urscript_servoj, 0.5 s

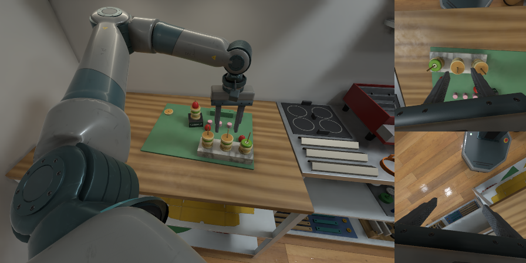R joints 83 47 -57 127 -76 115 -99, 463 -242 238, 0 0 -100, 0 100 0, 128. L joints 113 59 -113 121 -82 82 -75, 507 327 146, 0 0 -100, -73 69 0, 59. Torso joints 671. Base. Head 47 44. Camera 112 60 580, 49 53 -70, 73 -68 0
servoj([1.4567, 0.8220, -0.9934, 2.2088, -1.3279, 2.0104, -1.7233]) # right
rq_move(0) # right
servoj([1.9787, 1.0372, -1.9783, 2.1100, -1.4288, 1.4234, -1.3074]) # left
rq_move(138) # left
set_torso([0.671])
set_base([0.000, 0.000, 0.0000])
set_head([0.8202, 0.7679])

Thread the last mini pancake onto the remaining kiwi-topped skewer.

servoj([1.4567, 0.8220, -0.9934, 2.2077, -1.3283, 2.0106, -1.7244]) # right
servoj([2.0734, 1.2493, -1.9884, 1.9757, -1.4110, 1.5686, -1.6347]) # left
set_base([0.000, 0.000, -0.0003])
set_head([0.8188, 0.7679])
